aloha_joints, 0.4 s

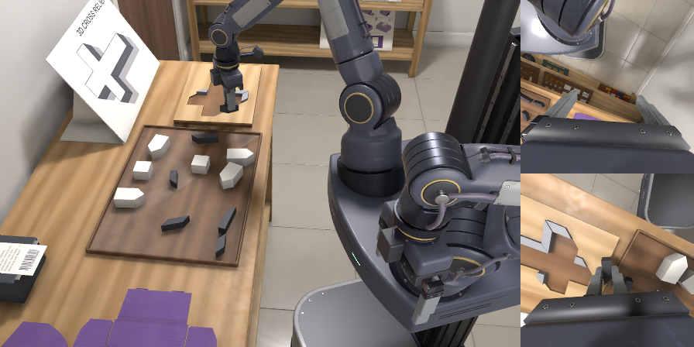R joints 50 20 4 102 -21 46 -40, 323 -512 83, 0 0 -100, -13 99 1, 16. L joints -34 -26 -17 120 -27 92 20, 230 279 296, 0 0 -100, 0 100 0, 110. Torso joints 463. Base. Camera 534 646 930, -18 -70 -69, -97 26 -1
[-0.595, -0.460, -0.302, 2.099, -0.463, 1.603, 0.344, 1.00, 0.868, 0.344, 0.077, 1.775, -0.373, 0.807, -0.698, 0.15, 0.463, 0.000, 0.000, 0.000]

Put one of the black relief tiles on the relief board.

[-0.595, -0.459, -0.301, 2.099, -0.463, 1.603, 0.344, 1.00, 0.983, 0.419, 0.191, 1.630, -0.414, 0.882, -1.342, 0.08, 0.463, 0.000, 0.000, 0.000]
